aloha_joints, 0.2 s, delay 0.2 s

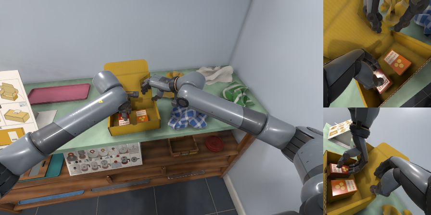R joints 35 50 -44 107 56 -29 5, 634 -56 938, 31 36 -88, 59 66 47, 32, tips 17 22 124, 26 71 125, 6 71 125, -15 69 120. L joints 48 36 -54 99 43 -82 52, 593 58 875, -24 4 -97, -96 16 24, 31, tips 16 -23 124, 26 -69 124, 6 -71 124, -15 -71 121. Torso joints 642. Base. Camera 125 -15 1397, 67 -13 -73, -19 -98 0
[0.845, 0.633, -0.937, 1.721, 0.742, -1.424, 0.912, 0.32, 0.016, -0.023, 0.124, 0.026, -0.069, 0.124, 0.006, -0.071, 0.124, -0.015, -0.071, 0.121, 0.613, 0.880, -0.772, 1.870, 0.980, -0.505, 0.092, 0.33, 0.017, 0.022, 0.124, 0.026, 0.071, 0.125, 0.006, 0.071, 0.125, -0.015, 0.069, 0.120, 0.642, 0.000, 0.000, 0.000]

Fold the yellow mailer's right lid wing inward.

[0.842, 0.627, -0.946, 1.703, 0.751, -1.421, 0.904, 0.39, 0.016, -0.023, 0.124, 0.027, -0.080, 0.126, 0.006, -0.073, 0.125, -0.015, -0.071, 0.121, 0.584, 0.945, -0.757, 1.956, 0.986, -0.556, 0.121, 0.33, 0.017, 0.022, 0.124, 0.026, 0.071, 0.125, 0.006, 0.072, 0.125, -0.016, 0.075, 0.121, 0.642, 0.000, 0.000, 0.000]
